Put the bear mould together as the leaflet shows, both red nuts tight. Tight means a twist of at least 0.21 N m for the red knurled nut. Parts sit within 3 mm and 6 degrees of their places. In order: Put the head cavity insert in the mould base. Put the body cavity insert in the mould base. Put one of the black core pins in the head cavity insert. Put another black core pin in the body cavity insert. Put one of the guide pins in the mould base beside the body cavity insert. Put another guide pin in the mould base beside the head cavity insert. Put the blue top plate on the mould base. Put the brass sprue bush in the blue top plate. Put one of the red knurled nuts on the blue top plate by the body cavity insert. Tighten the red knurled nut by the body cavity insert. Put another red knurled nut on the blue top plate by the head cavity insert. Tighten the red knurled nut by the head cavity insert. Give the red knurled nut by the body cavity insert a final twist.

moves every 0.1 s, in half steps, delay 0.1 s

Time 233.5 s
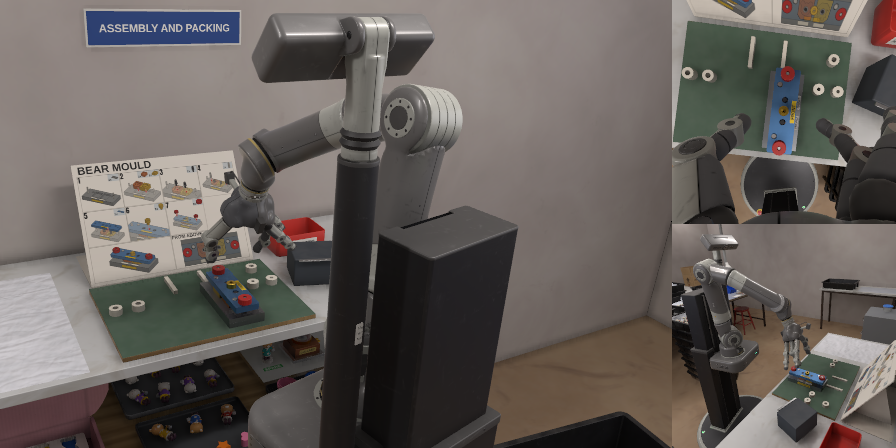C522 R455660601477591535583500555090t500442676i530625657m500555678r470624657e536560513

done
